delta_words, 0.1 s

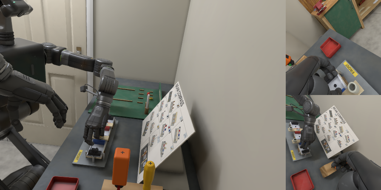R -219 282 385, 0 100 0, 84 0 54, 64, tips 14 7 124, 21 86 126, 4 87 126, -13 87 122, -27 89 109. L -146 515 630, 0 100 0, 23 0 97, 29, tips 16 -27 124, 24 -71 125, 6 -71 125, -10 -40 66, -22 -40 59. Base. Camera 593, 5 43 90, 99 -11 0

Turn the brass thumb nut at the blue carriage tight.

R up 1 away 2 tipaway 0 close 1t500500500i500500500m500500500r500500500l500500500 L right 2 down 1 away 14 tipaway 0 open 7t504508501i500501500m500501500r500500500l500500500 B500500500
